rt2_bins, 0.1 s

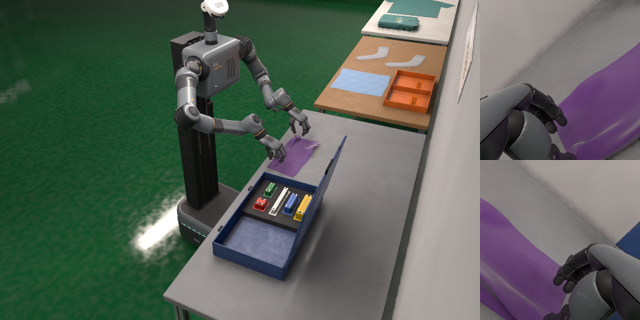R 514 -98 53, 11 3 -99, 98 15 11, 39, tips 17 19 124, 26 75 125, 6 75 125, -13 41 66. L 484 181 51, 11 2 -99, -99 -9 -11, 38, tips 17 -20 124, 26 -74 125, 6 -75 125, -13 -41 67. Base. Camera 1381 -1505 1237, -50 64 -59, 80 60 -2

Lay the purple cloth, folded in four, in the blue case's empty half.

0 126 132 132 127 130 141 139 128 128 128 128 128 128 128 128 128 128 128 128 133 124 132 128 130 115 140 128 128 128 128 128 128 128 128 128 128 128 128 128 128 128
